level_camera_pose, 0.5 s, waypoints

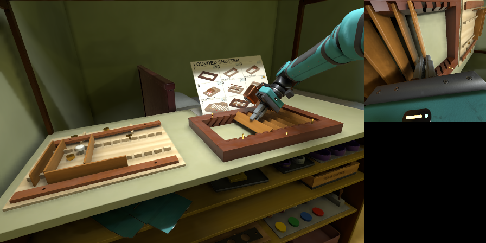R 273 295 729, -67 71 -21, -68 -70 -22, 5. Base. Camera 346, -2 37 93, 100 7 0
R568574432433571479432430478005 B500500500

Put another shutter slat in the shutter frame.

R566577431433571479432430479000
